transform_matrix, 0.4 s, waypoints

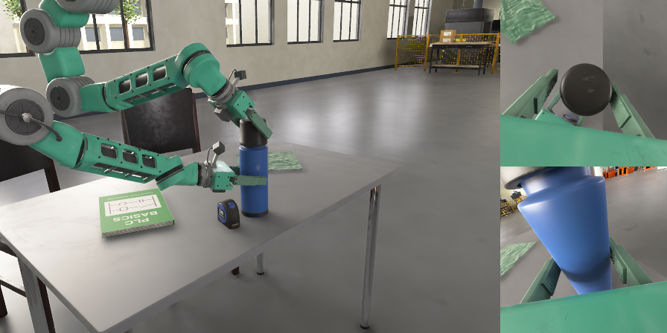R 374 367 839, 77 62 -17, 63 -78 0, 73. L 368 369 965, 37 57 -73, 84 -54 0, 87. Base. Camera 692 -605 1202, -31 90 -31, 95 32 -2
right matrix: 0.134 0.626 0.768 0.374 0.109 -0.780 0.616 0.367 0.985 0.001 -0.173 0.839; gripper: 0.073
left matrix: 0.397 0.840 0.371 0.368 0.618 -0.543 0.569 0.369 0.679 0.003 -0.734 0.965; gripper: 0.087
base: 0.000 0.000 0.000

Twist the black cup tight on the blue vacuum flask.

right matrix: 0.138 0.626 0.767 0.374 0.108 -0.780 0.617 0.368 0.985 -0.002 -0.175 0.839; gripper: 0.060
left matrix: 0.061 0.998 0.031 0.362 0.930 -0.068 0.361 0.367 0.362 0.007 -0.932 0.960
